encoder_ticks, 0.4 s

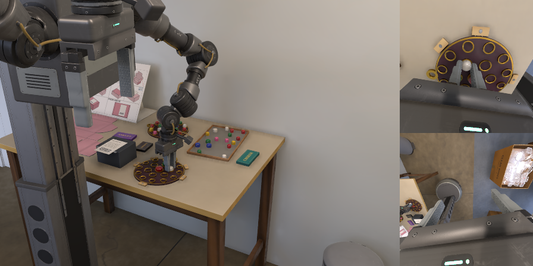R joints -13 138 16 107 -72 43 126, 413 -479 591, 0 0 -100, 0 -100 0, 110. L joints 44 49 -118 119 -37 -54 -60, 189 297 24, 1 0 -100, -35 -94 0, 21. Torso joints 911. Base. Camera 687 -928 779, -27 87 -42, 96 30 0
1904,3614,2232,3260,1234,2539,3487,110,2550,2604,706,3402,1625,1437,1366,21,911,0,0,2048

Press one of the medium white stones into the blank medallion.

1904,3615,2232,3259,1234,2539,3486,110,2561,2600,692,3405,1626,1438,1376,36,911,0,0,2048
